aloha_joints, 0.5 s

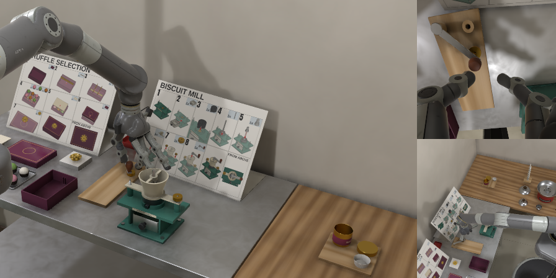R joints -29 82 -28 55 21 59 69, 732 196 95, 0 0 -100, 8 -100 0, 37, tips 0 -31 176, 30 124 157, 0 29 178, -30 125 157. Torso joints 990. Base. Camera -401 -1051 1084, 68 56 -47, 66 -75 6
[-0.512, 1.426, -0.485, 0.961, 0.366, 1.028, 1.206, 0.24, 0.000, -0.031, 0.176, 0.030, 0.124, 0.157, 0.000, 0.029, 0.178, -0.030, 0.125, 0.157, 0.990, 0.000, 0.000, 0.000]

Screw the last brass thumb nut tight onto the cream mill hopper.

[-0.548, 1.479, -0.600, 0.882, 0.455, 1.121, 1.706, 0.24, 0.000, -0.032, 0.176, 0.030, 0.125, 0.157, 0.000, 0.029, 0.178, -0.030, 0.125, 0.157, 0.990, 0.000, 0.000, 0.000]
